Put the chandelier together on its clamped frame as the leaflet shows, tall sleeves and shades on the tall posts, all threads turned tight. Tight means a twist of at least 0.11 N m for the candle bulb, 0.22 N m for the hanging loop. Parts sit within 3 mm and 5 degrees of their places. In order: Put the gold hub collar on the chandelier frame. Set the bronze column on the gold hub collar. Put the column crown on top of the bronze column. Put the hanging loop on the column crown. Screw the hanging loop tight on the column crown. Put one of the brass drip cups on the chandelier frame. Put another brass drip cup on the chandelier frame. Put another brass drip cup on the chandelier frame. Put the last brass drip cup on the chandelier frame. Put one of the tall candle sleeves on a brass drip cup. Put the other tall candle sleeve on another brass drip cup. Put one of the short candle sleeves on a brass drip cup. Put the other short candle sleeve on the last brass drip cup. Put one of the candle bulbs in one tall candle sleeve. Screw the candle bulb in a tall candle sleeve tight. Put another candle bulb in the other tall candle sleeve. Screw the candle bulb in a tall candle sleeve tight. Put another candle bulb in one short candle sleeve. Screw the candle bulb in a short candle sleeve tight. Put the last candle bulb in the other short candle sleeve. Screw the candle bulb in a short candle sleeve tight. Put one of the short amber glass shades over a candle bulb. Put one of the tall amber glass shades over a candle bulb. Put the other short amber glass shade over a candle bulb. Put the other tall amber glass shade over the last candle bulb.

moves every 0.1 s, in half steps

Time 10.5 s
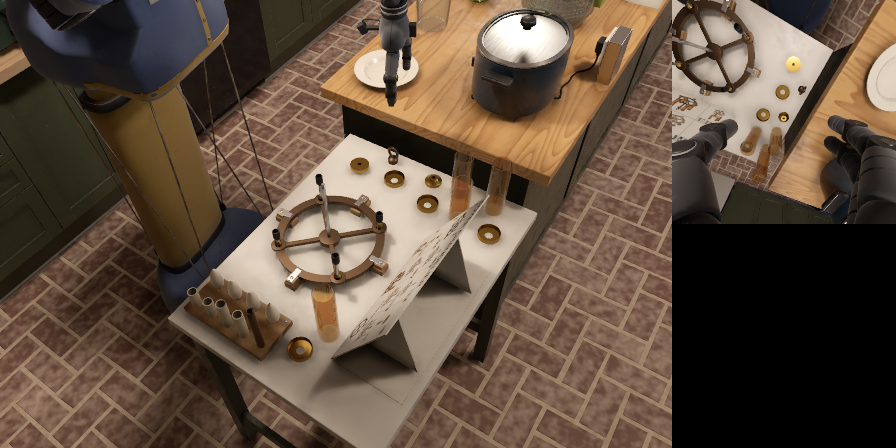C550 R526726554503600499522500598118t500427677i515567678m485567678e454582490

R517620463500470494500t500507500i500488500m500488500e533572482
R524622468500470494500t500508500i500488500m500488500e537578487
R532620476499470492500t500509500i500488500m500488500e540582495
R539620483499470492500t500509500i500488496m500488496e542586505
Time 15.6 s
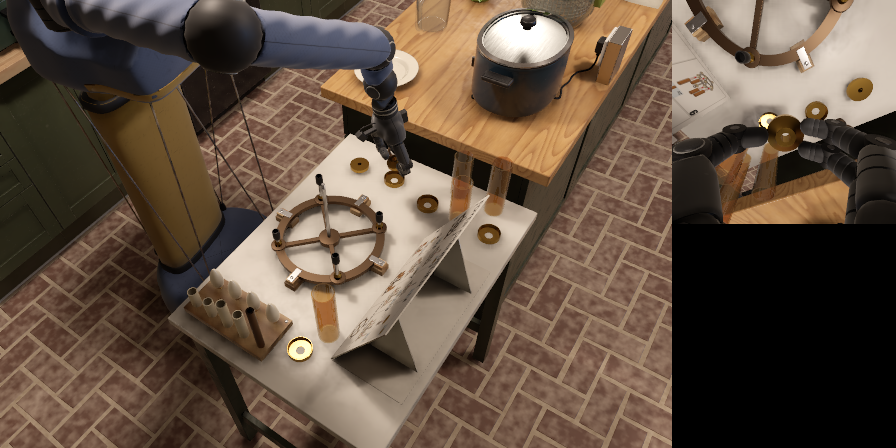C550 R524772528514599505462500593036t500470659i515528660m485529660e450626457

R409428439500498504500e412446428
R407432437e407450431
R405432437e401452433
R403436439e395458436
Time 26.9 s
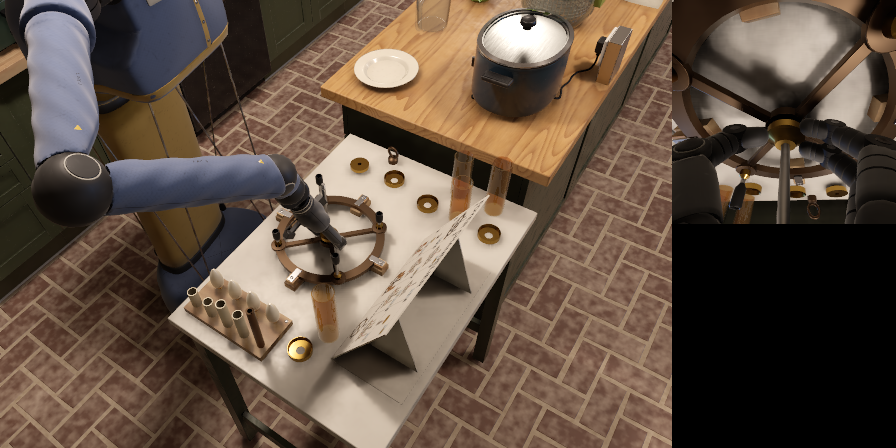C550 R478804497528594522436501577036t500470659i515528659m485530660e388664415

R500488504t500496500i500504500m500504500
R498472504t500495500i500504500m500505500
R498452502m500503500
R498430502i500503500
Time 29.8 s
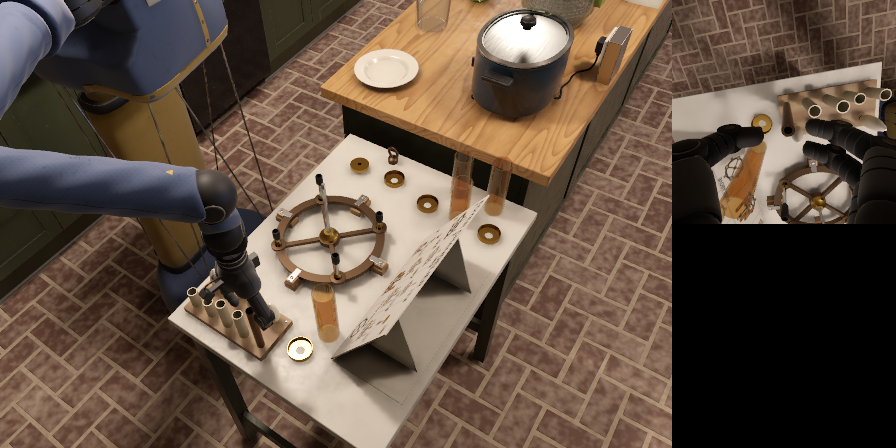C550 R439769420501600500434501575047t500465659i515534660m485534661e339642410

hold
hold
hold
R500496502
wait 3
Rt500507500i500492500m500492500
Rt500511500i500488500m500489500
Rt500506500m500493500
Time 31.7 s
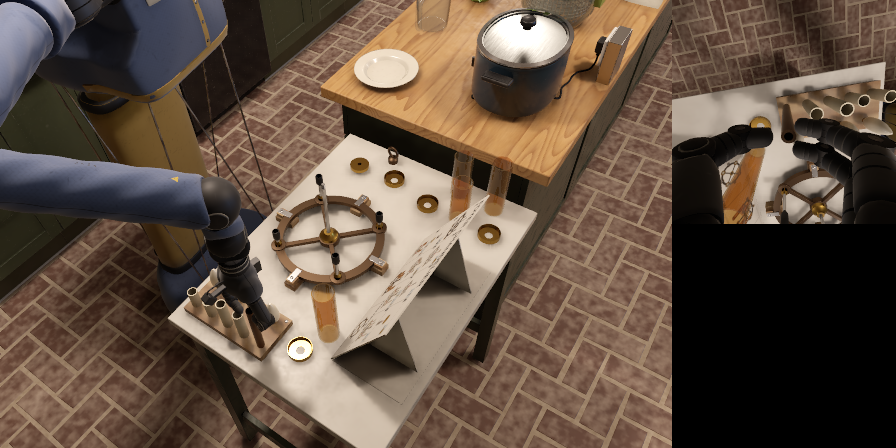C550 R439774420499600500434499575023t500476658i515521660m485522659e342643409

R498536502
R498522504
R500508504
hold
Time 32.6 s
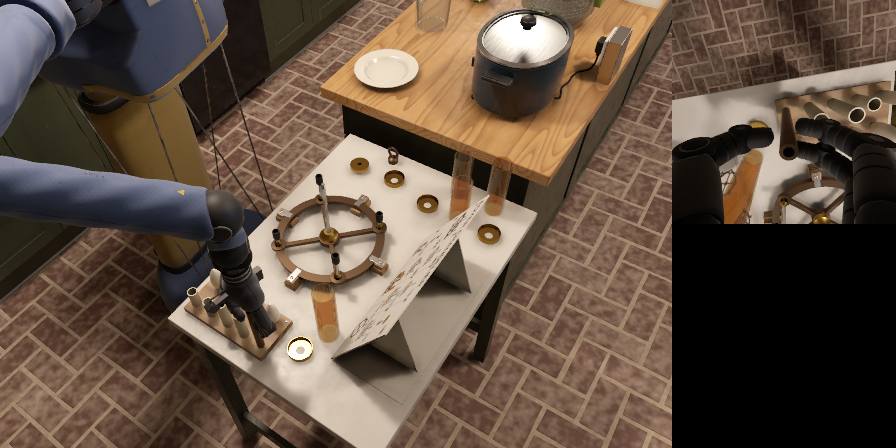C550 R439780420499600500434499575023t500477658i515522660m485522660e343646409

Ri500495500
Rt500504500i500495500m500496500
Rt500503500i500495500m500496500
Rt500503500i500495500m500496500
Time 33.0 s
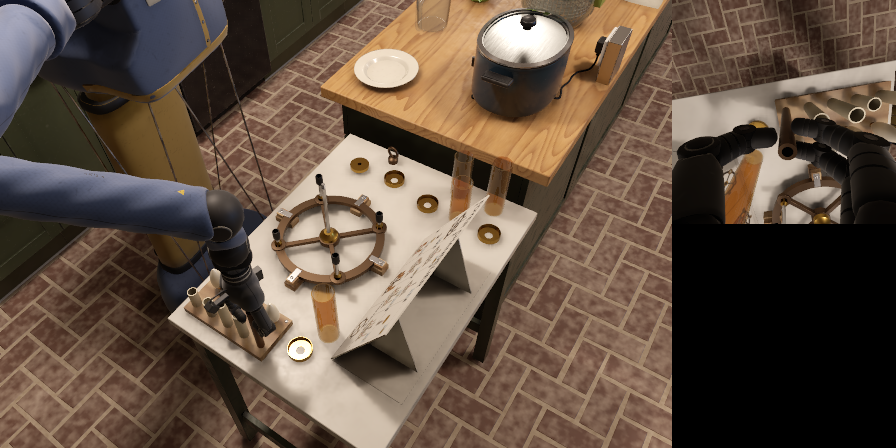C550 R439780420499600500434499575013t500481658i515517660m485518660e343646409

Rt500503500i500495500m500496500
Rt500503500i500495500m500495500
Rt500499500i500495500m500501500
Rt500500499i500499499m500499499
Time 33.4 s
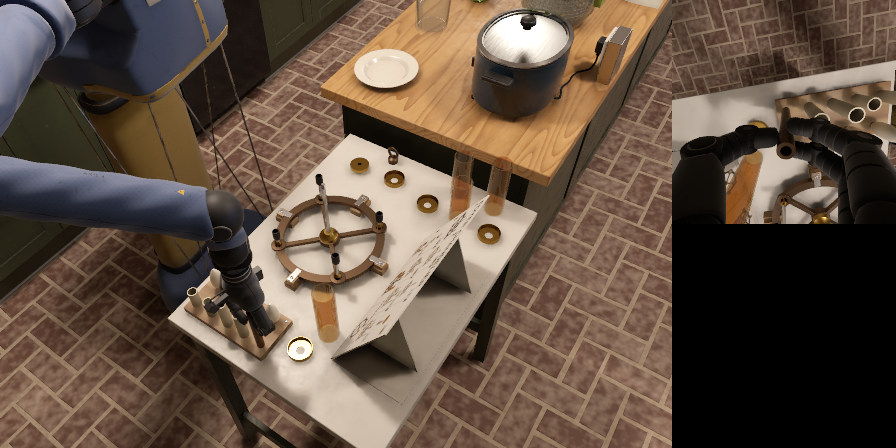C550 R439780420499600500434499575007t500483659i515511661m485515660e343646409

Rt500504497i500498498m500497498
Rt500506497i500498498m500495498
Ri500497498
R500492502t500505498i500496498m500495498
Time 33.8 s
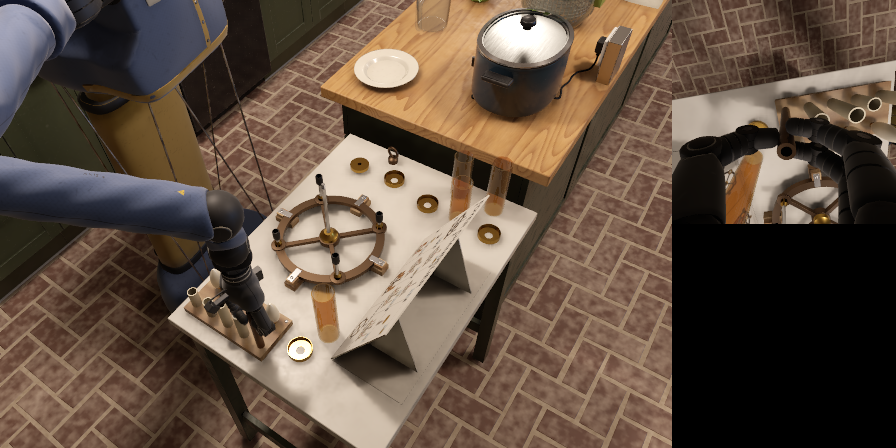C550 R439780420499600500434499575006t500484658i515511659m485515660e343646409

R500474502
R500452504t500505498m500494498
R501430508
R503420516t500506497m500493497
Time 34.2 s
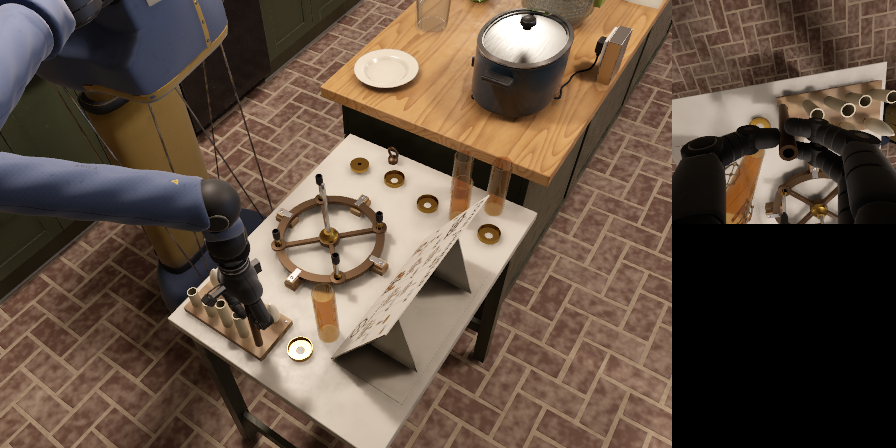C550 R439772420500600500434500575004t500485658i515509659m485514660e340643409

R517414541t500506497i500496499m500493496
R533412568502502502500t500507497m500492496
R545414587m500491496e556462504
R549418595i500496498
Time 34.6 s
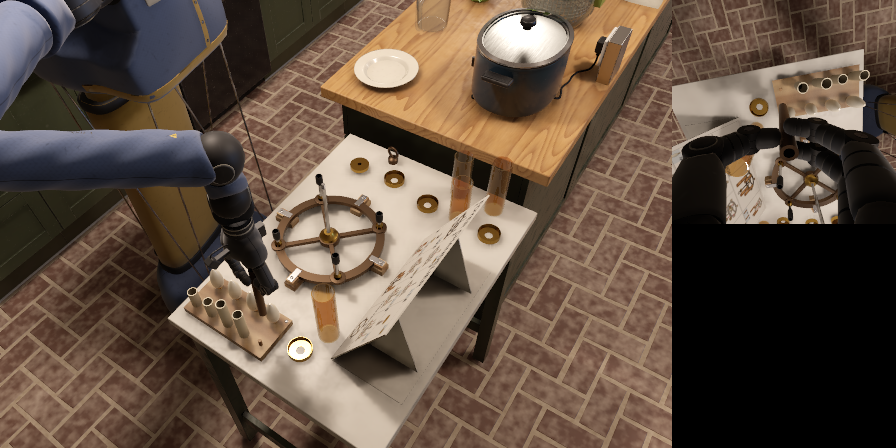C550 R445755431500600501435499576003t500486658i515508659m485514660e345637410

R552420600t500507496m500490495
R550422603502502504500e575456508
R552426604e583456512
R554428604502502504500e585456516
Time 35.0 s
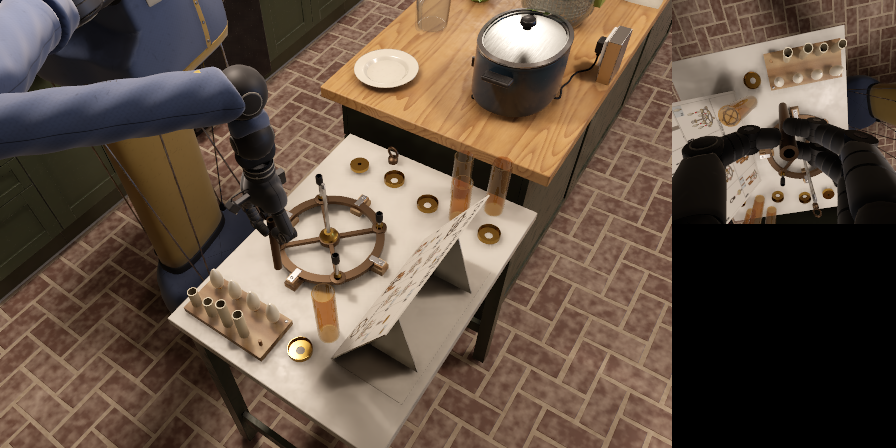C550 R455739452499600501436498577003t500486658i515508659m485514660e360628412

R554430606e586456520
R554432608502502502500e586456524
R554434608502502502500e588458527
R554436608504502502500e587454534
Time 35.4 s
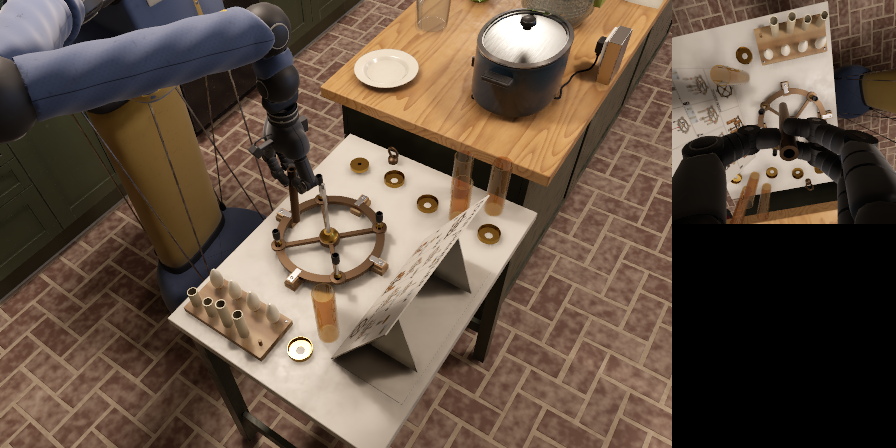C550 R466727471498600501437497578002t500486658i515508659m485514660e380617417

R552446604e582428546
R547456597i500497499m500490494e573402559
R540474581502502500500e563404561
R529496562e550442546
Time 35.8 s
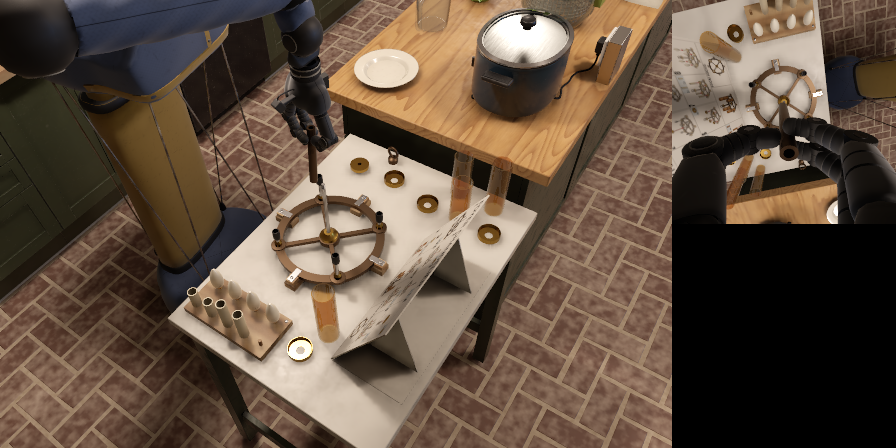C550 R477717493496600502438496578002t500486658i515508659m485514660e397599429

R517524533e531492518
R505540510502500500500
R500534500
R498520500
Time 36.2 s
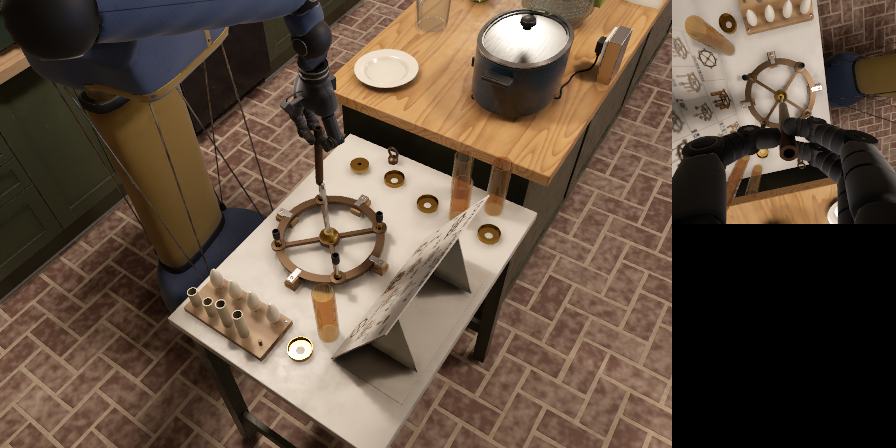C550 R479723497496600503438495578002t500486658i515508659m485514660e402599432

hold
Rt500507497i500498500m500489494
hold
hold
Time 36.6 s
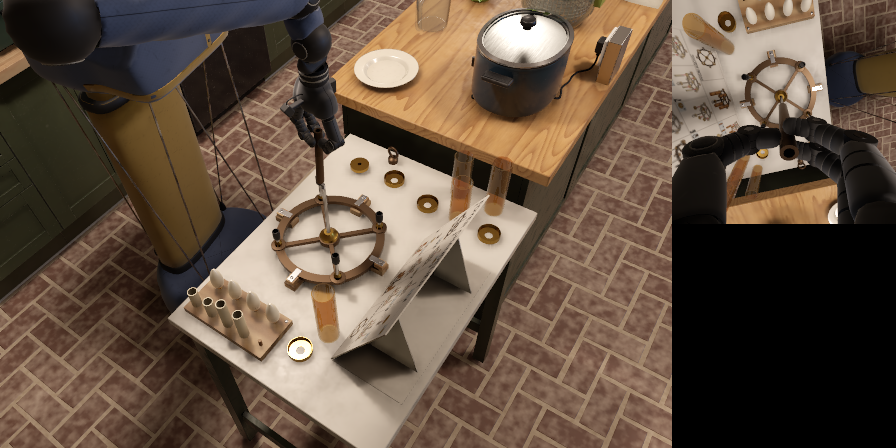C550 R479724497496600503438495578002t500486658i515508660m485514661e402600431

hold
hold
hold
R498498504
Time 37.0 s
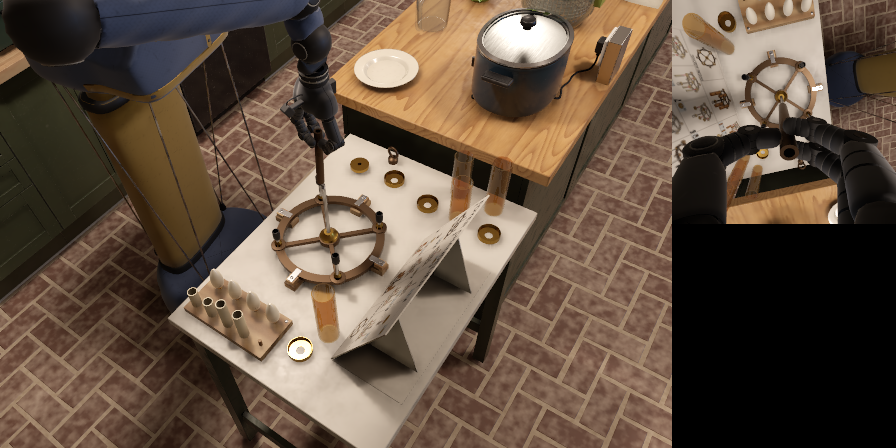C550 R479724497496600503438495578002t500486658i515508660m485514661e402600431

hold
R498498504
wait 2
R498500502502500498500m500488492
R496504498508500493500
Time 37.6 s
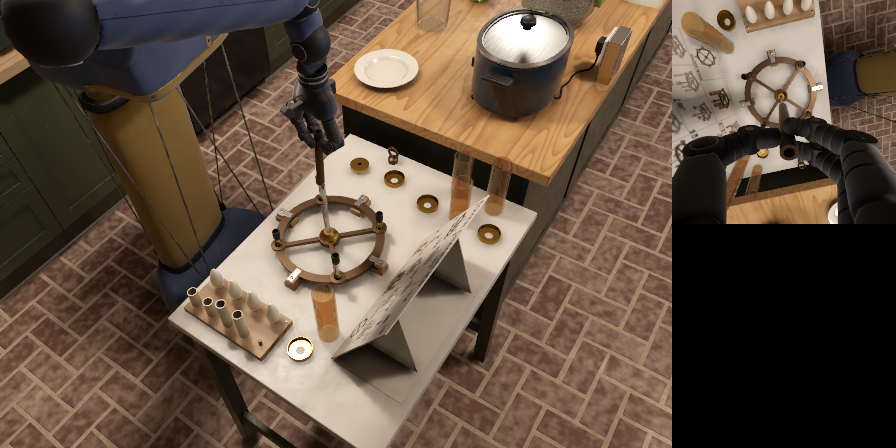C550 R479725497497600504438495578002t500486658i515508660m485514660e402600431

R496506498509500491500
R496508498508500493500
R498508502
R500508506
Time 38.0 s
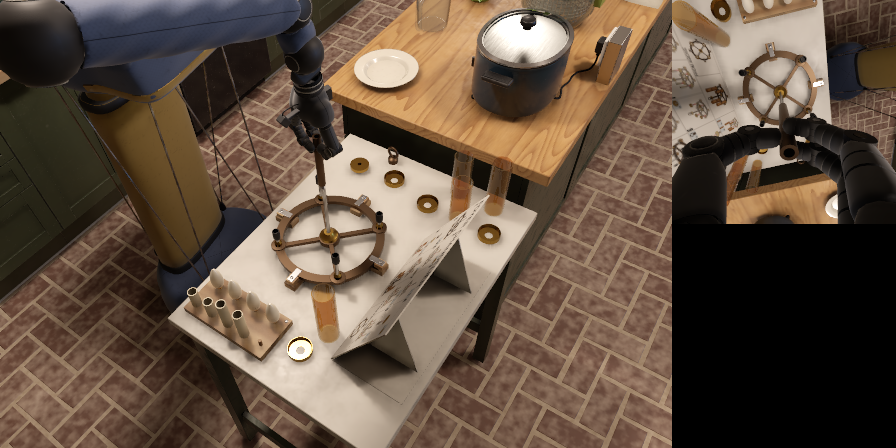C550 R479727496501600509438494578002t500486658i515508660m485514660e397604427

R500508506
R500508504
R498508502
R498510502
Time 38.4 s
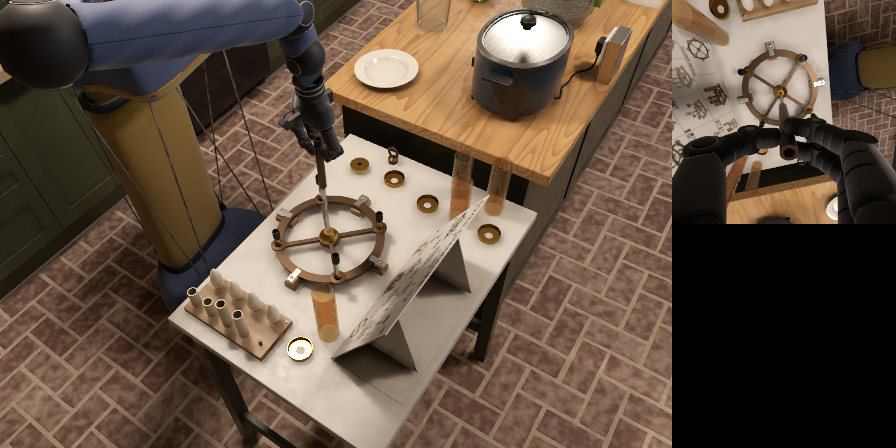C550 R479729496501600509438494578002t500486658i515508660m485514660e397606427

R498510502
R498508504
R498508504
R498508504
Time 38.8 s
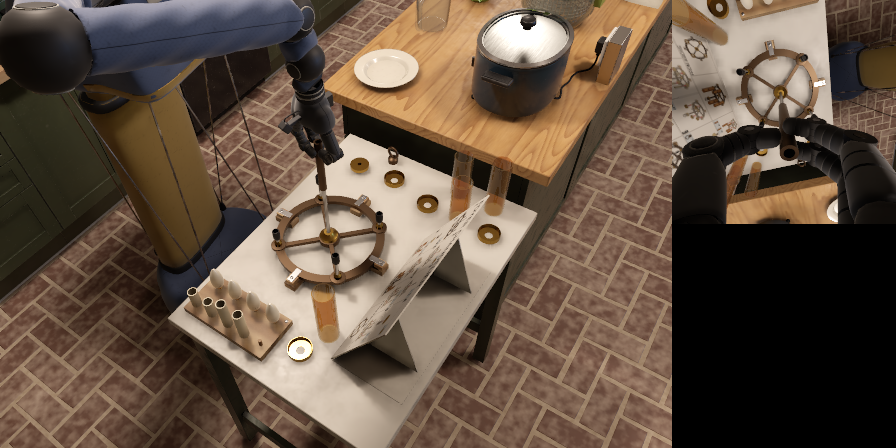C550 R479731496501600509438494578002t500486658i515508659m485514660e398607426

R498496504
hold
R500496502
hold
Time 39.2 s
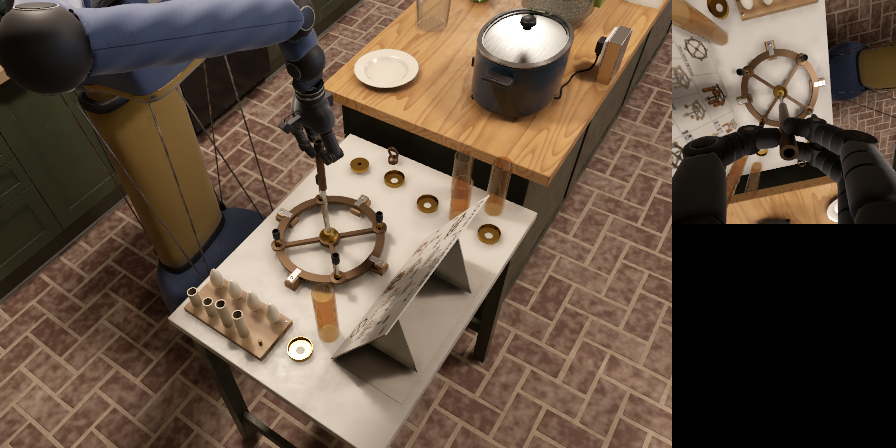C550 R479731496501600509438494578002t500486658i515508660m485514660e398607426

hold
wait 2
R500494504
R500492502
hold
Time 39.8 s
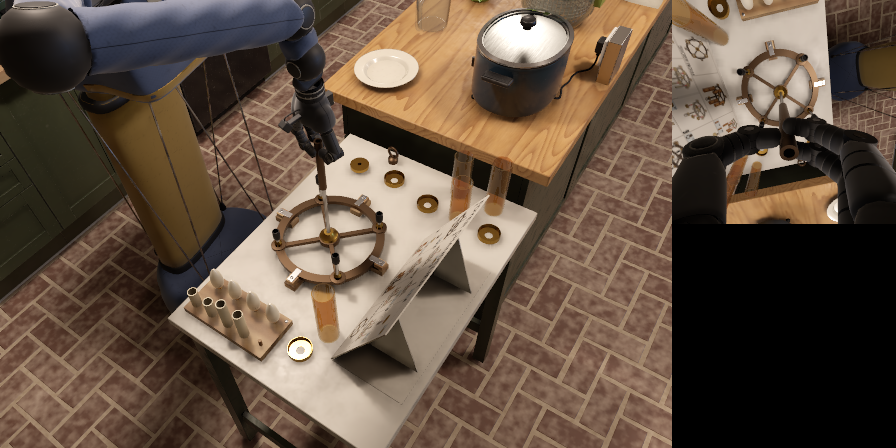C550 R479731496501600509438494578002t500486658i515508660m485514660e398607426

R500496502
R500502502
R500506502
R500510504
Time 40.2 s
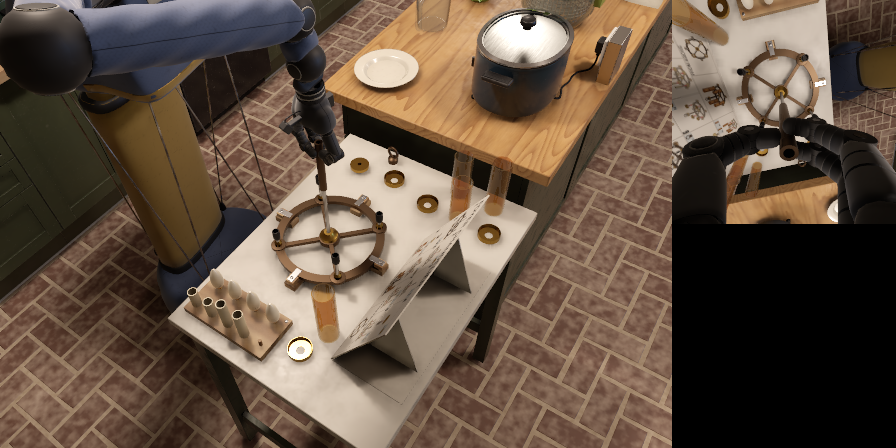C550 R479731496501600509438494578002t500486658i515508659m485514660e398608426

R498496504
Ri500499500
R498498502
hold
hold
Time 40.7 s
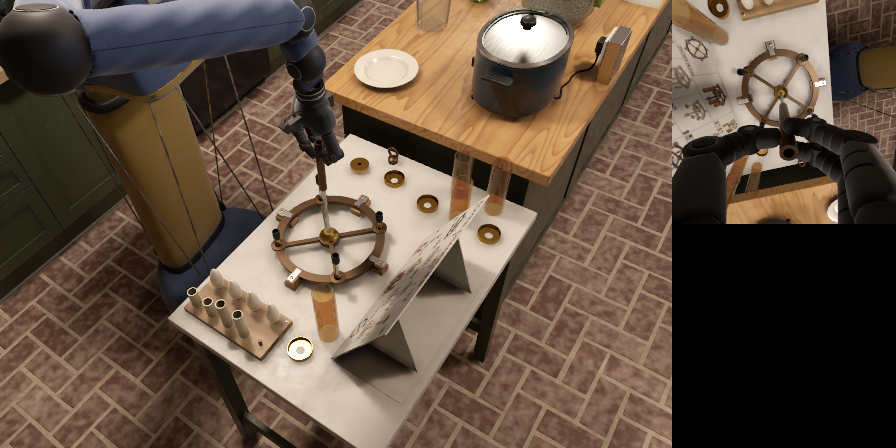C550 R479731496501600509438494578002t500486658i515508659m485514660e398608426

hold
hold
R500494504
R500492504
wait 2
R498500504
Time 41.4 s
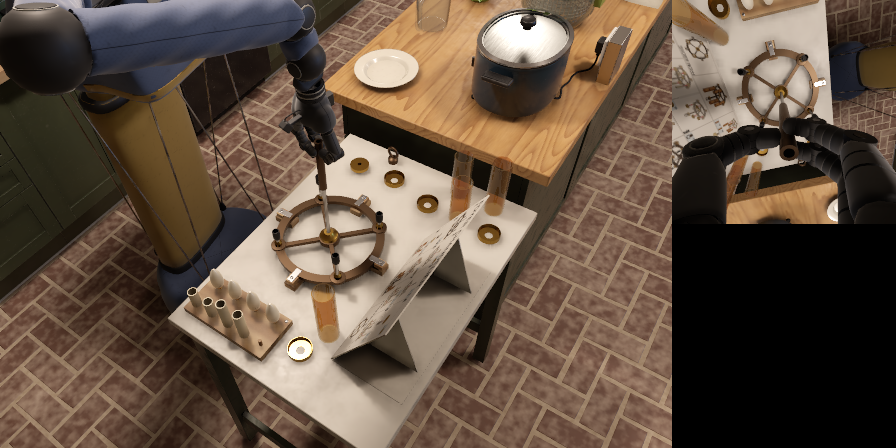C550 R479731496501600509438494578002t500486658i515508659m485514660e398607426

R498504504
R498508504
R498510504
R498496502
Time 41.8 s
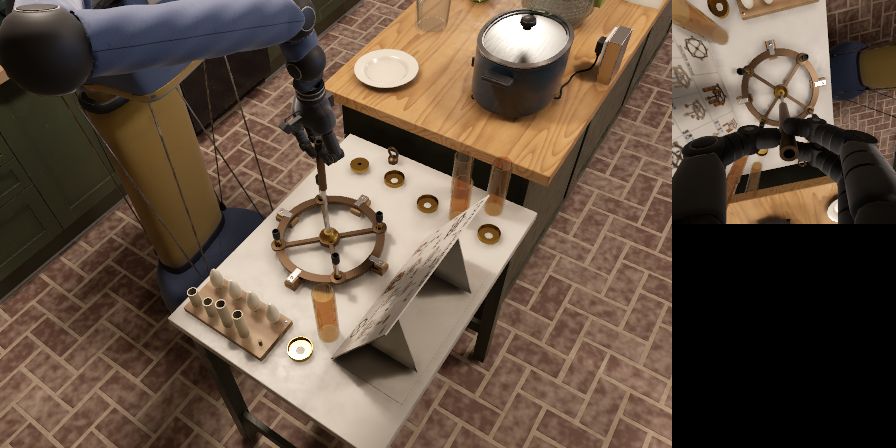C550 R479731496501600509438494578002t500486658i515508659m485514659e398608426

R498496502
hold
hold
hold
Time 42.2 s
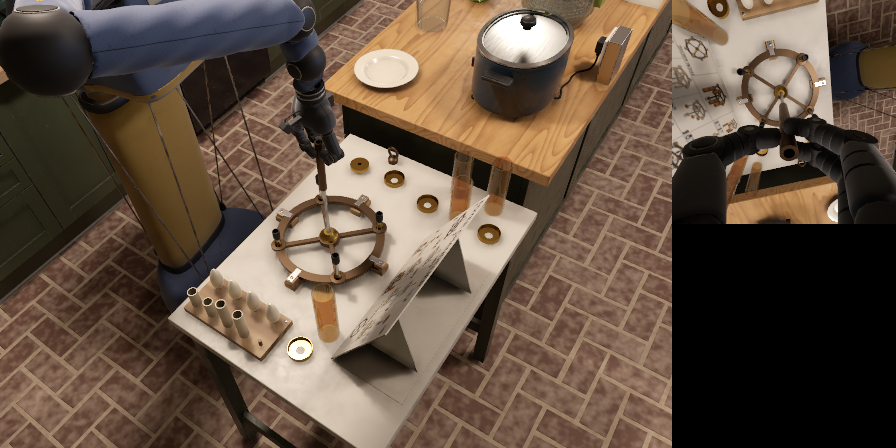C550 R479731496501600509438494578002t500486658i515508659m485514660e398608426

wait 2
R498494504
R500492504
hold
R500496502500500498500
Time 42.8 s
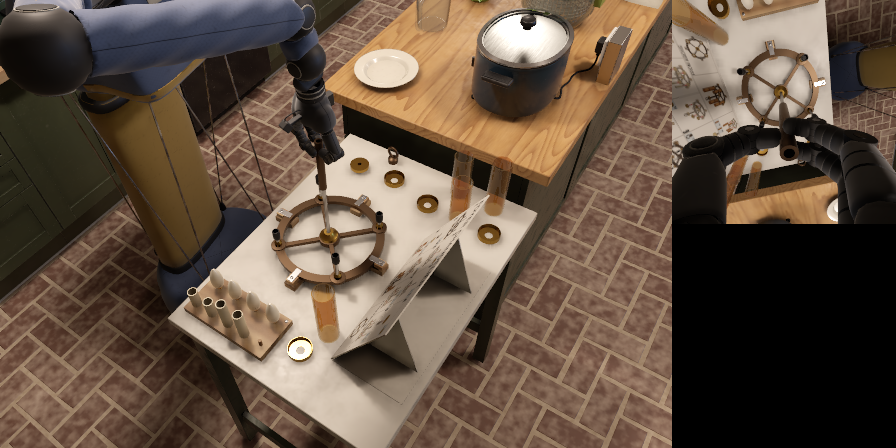C550 R479731496501600509438494578002t500486658i515508659m485514660e398608426

R500500502
R498504502i500499501m500487492
R498508504
R498510504
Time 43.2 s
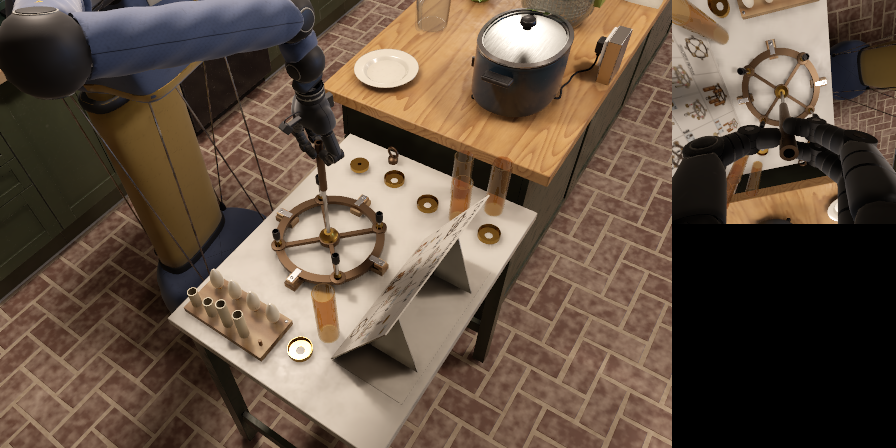C550 R479732496502600509438494578002t500486658i515508660m485514660e398609426

hold
hold
hold
R498516504
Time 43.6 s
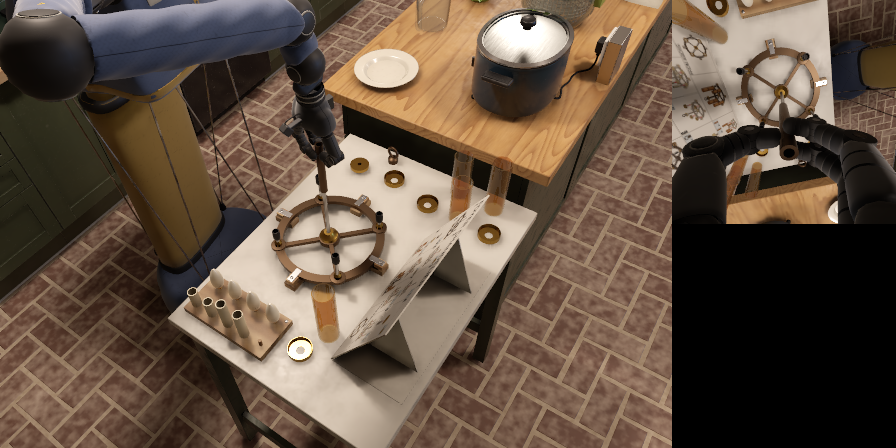C550 R479733496502600509438494578002t500486658i515508660m485514660e398609426

R498536502
R498556502e512534493
R500564502e516538495
R500568502e516546493
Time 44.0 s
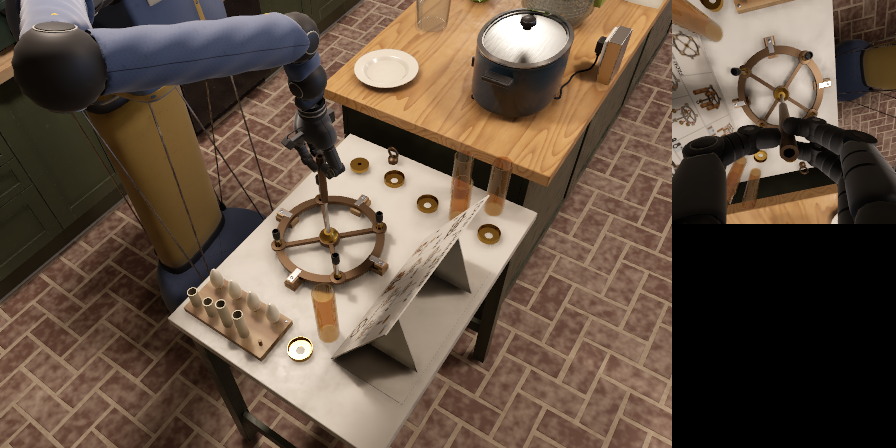C550 R479744496501600509438494578002t500486658i515508660m485514660e401615425

R498568502e514546493
R498568502e514544495
R498568502e514546495
R500566502e512544495
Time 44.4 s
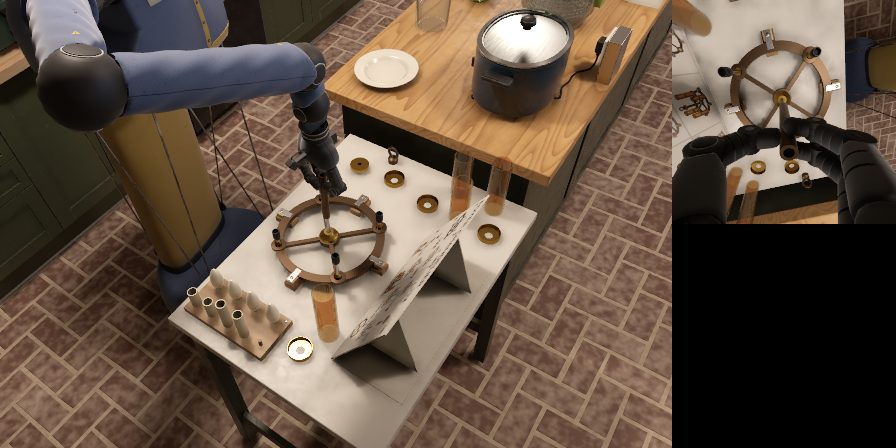C550 R479759496501600509438494578002t500486658i515508660m485514660e405624425

R500564502
R500554502
R500538502
R500524502
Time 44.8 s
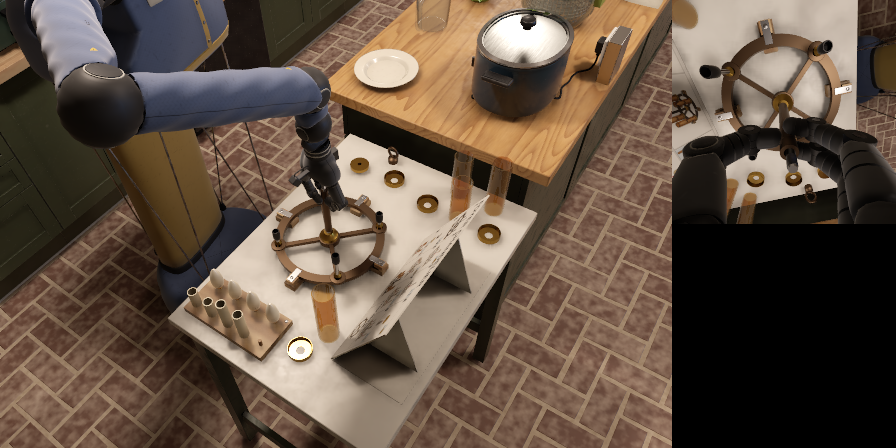C550 R479771496501600509438494578002t500486658i515508660m485514660e409632425

R500512502
hold
hold
R500502502t500503501i500502503m500491496
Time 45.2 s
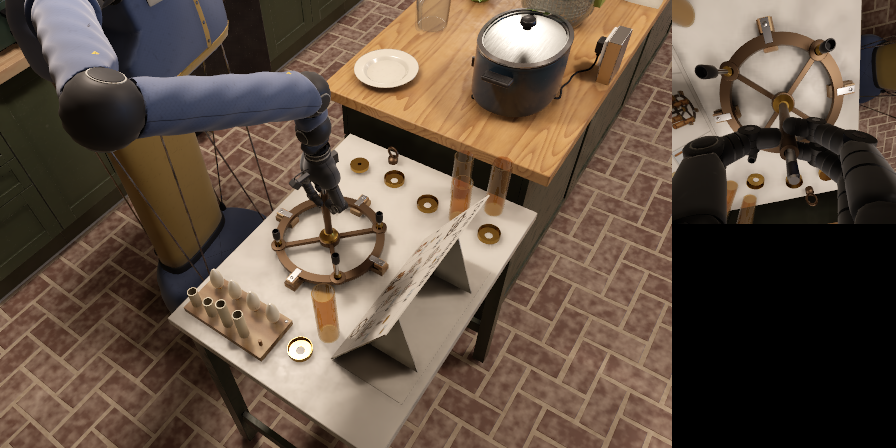C550 R479772496502600509438494578002t500486658i515508660m485514660e409633424

Rt500488513i500519514m500508511
Rt500460522i500550522m500541522
Rt500439519i500565517m500565519
R498496502t500441505i500557504m500557507
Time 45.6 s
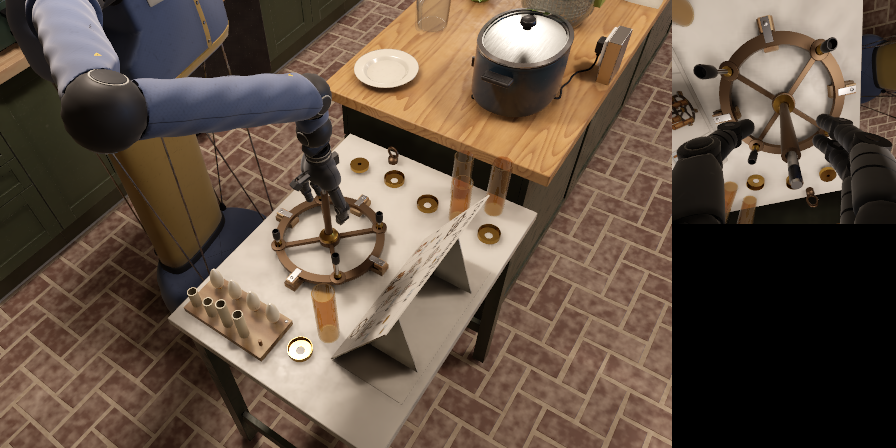C550 R479773496502600509438494578082t500448681i515553682m485552682e409634424

Rt500461496i500536496m500534497
Ri500519496m500517496
Rt500492497m500510497
Rt500499500i500503499
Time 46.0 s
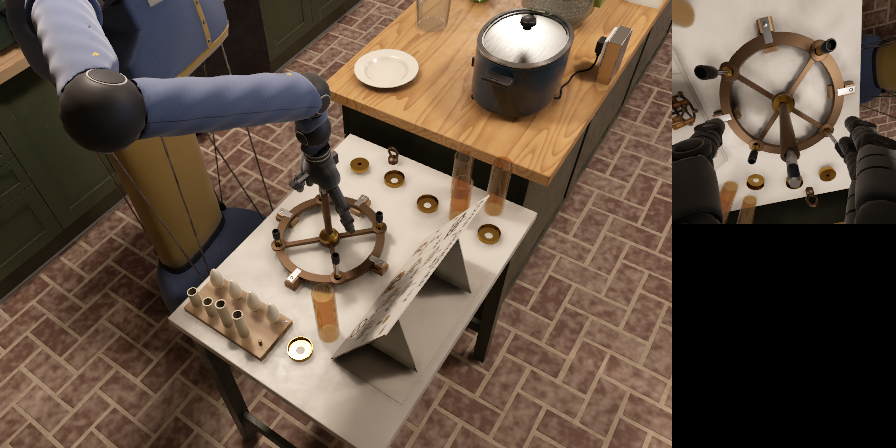C550 R479773496502600509438494578152t500409677i515591678m485589678e409633424

Rt500499500
R500486504t500512500i500491500m500492500
R500466504i500488500m500488500
R504460522t500510499i500490499m500489500e507476508
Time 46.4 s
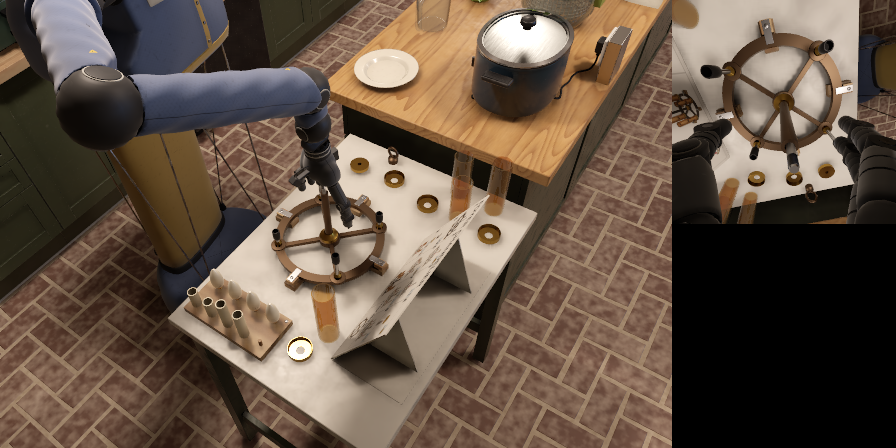C550 R479769496502600509438494578137t500420677i515580679m485580679e408632424

R512470553t500507499i500490499m500489499e538480523
R525488588496500500500t500506500i500490500m500489500
R533510614t500506500i500489500m500489500
R537528626496500502500t500506500i500488500m500488500e618526573
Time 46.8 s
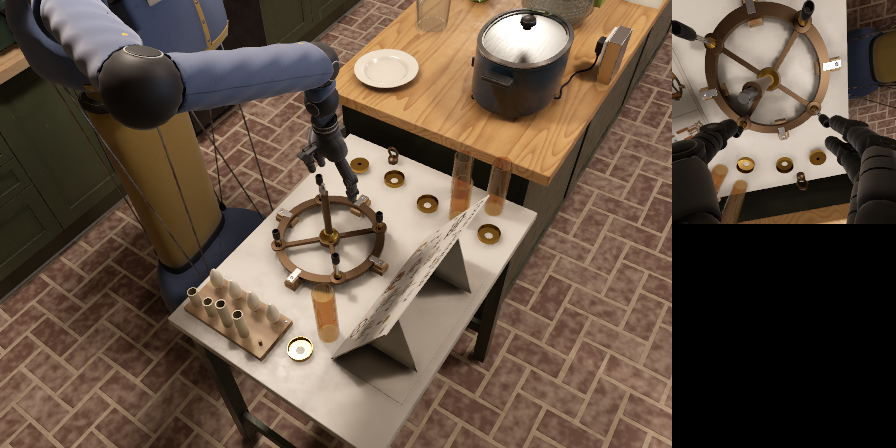C550 R485768515502600507438495578116t500428677i515567678m485567678e422630433

R537538626496500502500t500507500i500489500m500489500e618528581
R536542626494500500500t500507500i500489500m500488500
R533544624t500508500i500488500m500488500
R533550622496500498500t500508500i500488500m500488500e599550595
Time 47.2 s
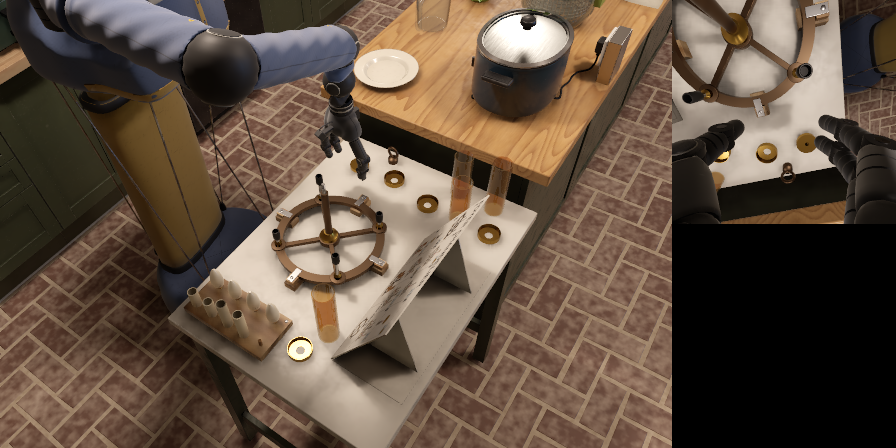C550 R493778541500600503438497579093t500437677i515553678m485552678e447637452

R533556620496500500500t500509500i500488500m500488500e594550599
R530558612496500500500t500509500i500495500m500495500e584556602
R527560598496500500500t500509500i500495500m500495500e567560589
R519558571t500509500i500496500
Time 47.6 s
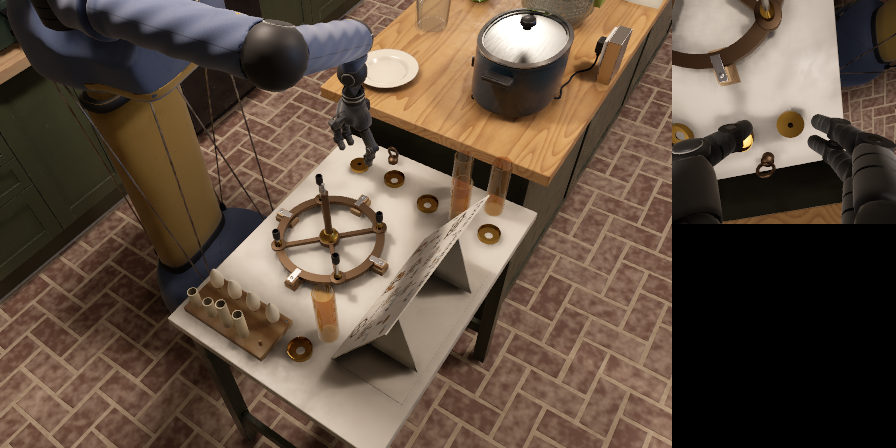C550 R499791563499600500438499579073t500448677i515544678m485543678e466648473

R511552543t500500499i500499500m500499500
R503540520500500498500t500503499i500495499m500495499
R500526506t500504500i500499500m500499500
R500512502
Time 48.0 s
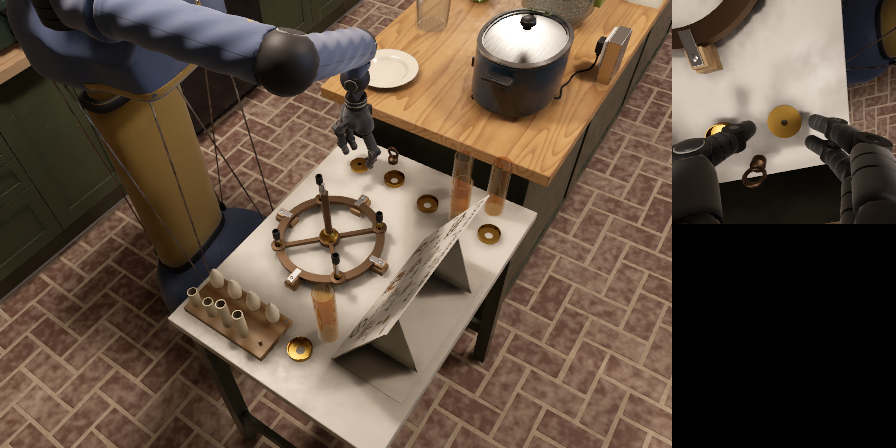C550 R500799566499600500438500579065t500453676i515541678m485540678e470656479

Rt500505500
Ri500497500m500498500
R498498504t500508499i500493499m500494499
Rt500501500i500501500m500501500
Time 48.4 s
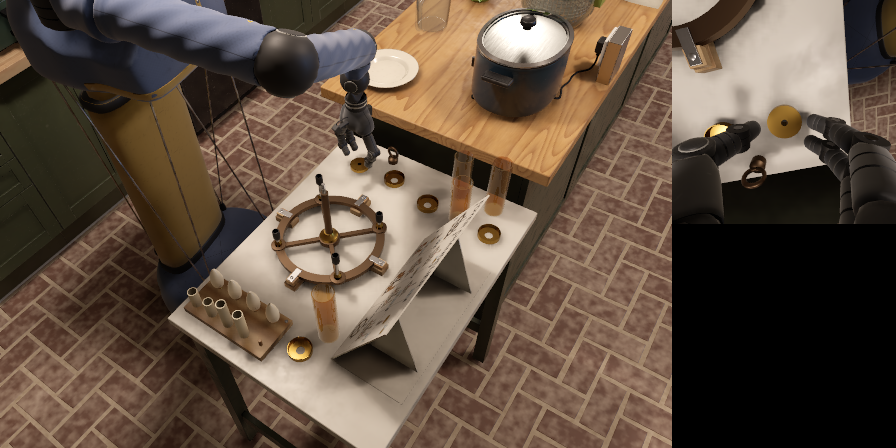C550 R500799566500600500438500579056t500459676i515538678m485538678e470656479

R498508502i500503500
R500526502500498498500e502516506
R500542502
R500544500
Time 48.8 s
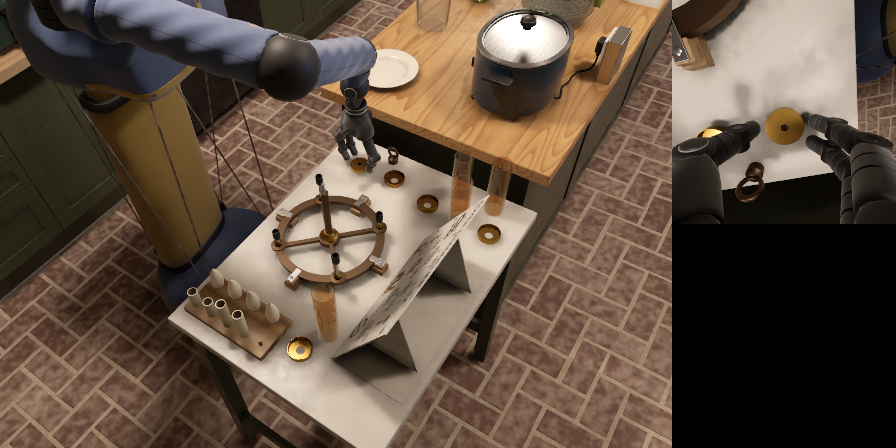C550 R500806566500600500438500578062t500457676i515541678m485541678e470659481

R500536500
R500522502
R500514502
hold
